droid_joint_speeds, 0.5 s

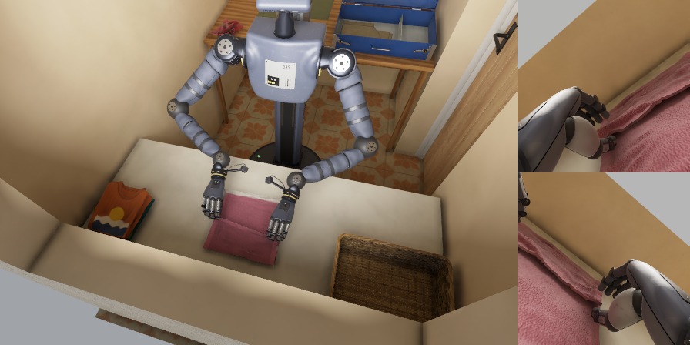R joints 46 40 -78 99 -26 -50 93, 632 -128 34, 61 9 -79, 78 11 62, 29, tips 15 25 124, 21 69 125, 4 69 125, -13 69 122, -28 71 109. L joints 39 31 -65 92 -25 -45 81, 659 103 33, 61 -9 -78, -78 11 -62, 30, tips 15 -24 125, 21 -69 125, 4 -69 125, -13 -69 122, -28 -71 109. Torso joints 657. Base. Camera 1093 234 1110, -53 -20 -82, -27 96 -6

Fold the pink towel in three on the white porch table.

[0.17, 0.11, -0.09, 0.37, 0.57, -0.29, -0.31, 0.61, -0.001, -0.011, 0.000, 0.000, 0.011, 0.000, 0.000, 0.009, 0.000, 0.000, 0.009, 0.000, 0.000, 0.010, 0.000, 0.09, 0.16, -0.08, 0.41, 0.51, -0.37, -0.28, 0.62, 0.000, 0.006, 0.000, 0.000, -0.008, 0.000, 0.000, -0.008, 0.000, 0.000, -0.010, 0.000, 0.000, -0.010, 0.000, -0.001, 0.000, 0.000, 0.000]
